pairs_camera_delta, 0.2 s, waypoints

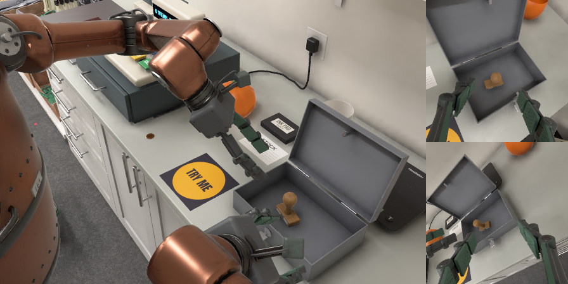R 110 165 685, 50 11 86, 40 85 -34, 80. L 95 35 888, 62 65 44, -12 64 -76, 80. Camera 779, -2 -77 -64

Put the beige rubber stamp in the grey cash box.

R: position x=+0 y=-1 z=+0 rotation rx=+0.3 ry=+0.2 rz=+0.1 | L: position x=-23 y=-24 z=-17 rotation rx=+0.1 ry=+0.0 rz=-0.1
